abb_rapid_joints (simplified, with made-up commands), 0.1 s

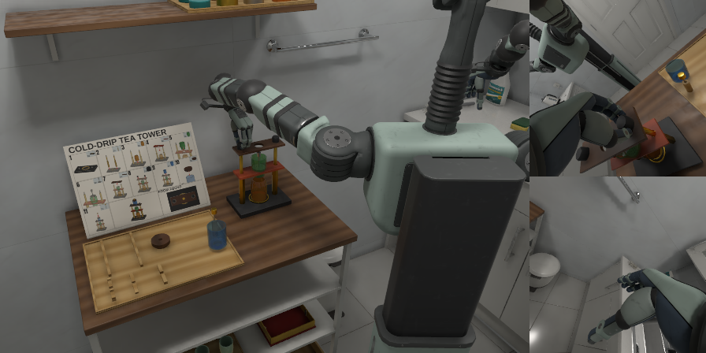R joints 163 52 57 126 75 -16 -20, 419 -238 428, 0 0 -100, 100 0 0, 81, tips 13 -10 103, 18 89 104, 3 90 105, -11 90 102. L joints 110 40 8 37 -39 -113 -126, 469 450 251, -3 0 -100, 76 65 -2, 16, tips 12 -26 104, 19 -56 105, 5 -53 105, -9 -36 46. Torso joints 758. Base. Camera -768 360 879, 85 1 -52, 1 -100 0
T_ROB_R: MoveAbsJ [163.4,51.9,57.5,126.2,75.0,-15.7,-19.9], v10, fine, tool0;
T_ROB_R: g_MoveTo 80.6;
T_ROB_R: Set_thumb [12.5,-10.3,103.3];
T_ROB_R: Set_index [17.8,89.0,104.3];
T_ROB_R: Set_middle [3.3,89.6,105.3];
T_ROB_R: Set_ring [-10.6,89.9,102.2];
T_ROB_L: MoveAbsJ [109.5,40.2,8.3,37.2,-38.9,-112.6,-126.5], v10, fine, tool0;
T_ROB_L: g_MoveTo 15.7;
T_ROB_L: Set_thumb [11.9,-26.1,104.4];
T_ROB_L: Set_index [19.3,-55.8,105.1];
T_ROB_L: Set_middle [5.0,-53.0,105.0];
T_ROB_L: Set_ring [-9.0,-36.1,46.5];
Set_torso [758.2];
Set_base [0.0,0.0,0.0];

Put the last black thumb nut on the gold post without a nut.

T_ROB_L: MoveAbsJ [111.3,31.1,-6.7,40.2,-46.7,-111.9,-146.4], v600, fine, tool0;
T_ROB_L: g_MoveTo 1.1;
T_ROB_L: Set_thumb [13.7,-42.8,99.2];
T_ROB_L: Set_index [18.0,-44.7,101.8];
T_ROB_L: Set_middle [4.8,-46.2,102.0];
T_ROB_L: Set_ring [-9.1,-36.2,46.4];
